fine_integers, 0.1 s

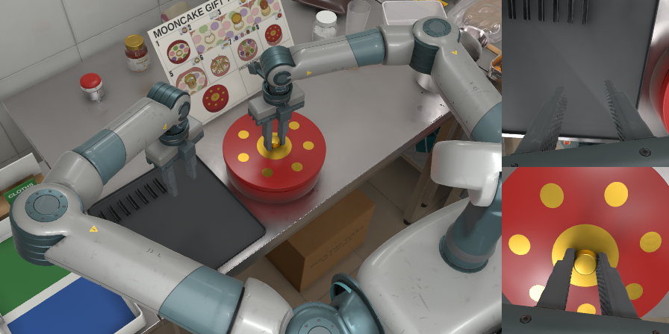R 623 -36 95, 1 0 -100, 0 -100 0, 29. L 593 233 144, 0 0 -100, 38 -93 0, 52. Camera -117 444 1159, 53 -29 -80, -49 -87 0
62338,-3552,9462,31396,-18,83,2880,59261,23318,14434,-30822,-6025,-52,5152

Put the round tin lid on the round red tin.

62265,-3603,8765,31407,-20,92,25,59254,23330,14436,-30807,-6020,-58,5152
